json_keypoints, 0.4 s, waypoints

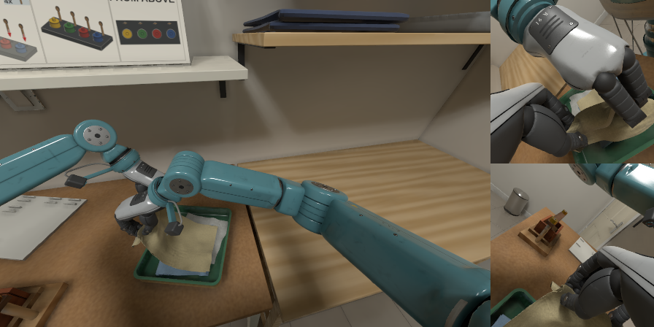R 447 184 157, 3 19 -98, 18 96 19, 0, tips 15 42 122, 21 57 125, 5 54 125. L 526 158 157, 3 13 -99, 19 97 14, 0, tips 16 -34 125, 21 -48 125, 3 -46 125. Base. Head -12 38. Camera 185 -18 536, 77 -16 -62, -21 -98 0
{"right": {"points": [443.5, 161.3, 275.0, 445.5, 174.3, 155.3, 449.2, 193.5, 159.2], "thumb": [15.4, 41.6, 122.5], "index": [20.5, 56.7, 125.1], "middle": [4.8, 54.3, 124.7]}, "left": {"points": [522.9, 142.4, 275.9, 527.8, 168.1, 158.3, 524.1, 148.6, 155.6], "thumb": [16.2, -34.4, 124.9], "index": [21.3, -47.7, 124.8], "middle": [3.2, -46.3, 125.0]}, "base": [0.0, 0.0, 0.000], "head": [-0.209, 0.664]}

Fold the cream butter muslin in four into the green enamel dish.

{"right": {"points": [441.3, 153.8, 249.1, 445.6, 178.3, 131.3, 449.2, 197.1, 137.0], "thumb": [18.6, 65.0, 111.4], "index": [19.7, 38.0, 116.8], "middle": [5.0, 45.1, 119.8]}, "left": {"points": [520.2, 134.5, 251.1, 527.5, 171.7, 136.8, 523.9, 152.6, 132.1], "thumb": [18.8, -66.9, 110.1], "index": [18.2, -27.7, 114.6], "middle": [5.1, -37.3, 119.7]}, "base": [0.0, 0.2, 0.000], "head": [-0.212, 0.664]}
